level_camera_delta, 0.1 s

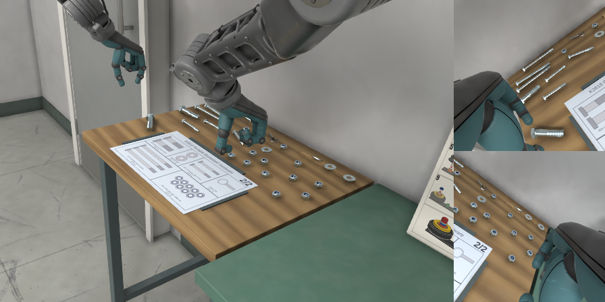R 46 410 793, 0 100 0, 79 0 61, 22, tips 16 21 106, 17 73 108, 6 43 74, -10 40 66. L -240 408 1177, 0 100 0, -80 0 -59, 18, tips 15 -24 125, 15 -69 125, 6 -43 74, -10 -40 66. Base. Camera 568, 3 46 89, 100 -5 0

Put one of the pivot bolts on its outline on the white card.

R500521500500500500501t500500500i500500500m500500500r500500500 L500521500500500500501t500500500i499499501m500500500r500500500 B500500500
